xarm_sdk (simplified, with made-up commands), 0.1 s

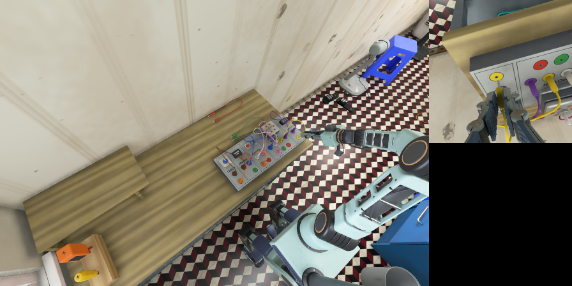R 370 -320 98, 63 1 -78, -1 100 0, 11. Base. Camera 248 396 952, 36 -30 -88, -58 -81 4
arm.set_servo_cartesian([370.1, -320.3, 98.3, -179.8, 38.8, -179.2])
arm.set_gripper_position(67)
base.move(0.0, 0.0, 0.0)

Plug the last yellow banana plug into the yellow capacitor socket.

arm.set_servo_cartesian([371.6, -321.5, 95.3, -179.9, 38.8, -179.2])
arm.set_gripper_position(0)
base.move(0.0, 0.1, 0.0)
